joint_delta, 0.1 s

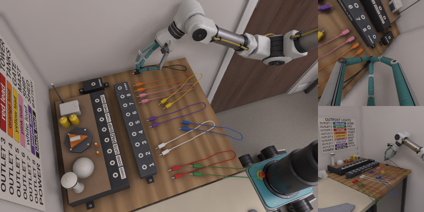R joints 9 28 16 101 29 -76 54, 601 -551 77, 62 -6 -78, 33 -88 34, 4, tips 0 -11 199, 3 1 198, -9 6 199. Torso joints 422. Base. Camera 756 39 802, -20 -47 -86, -95 32 5

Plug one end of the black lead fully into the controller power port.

R525566443539511451429496t499514495i496498499m516483491 B500500500
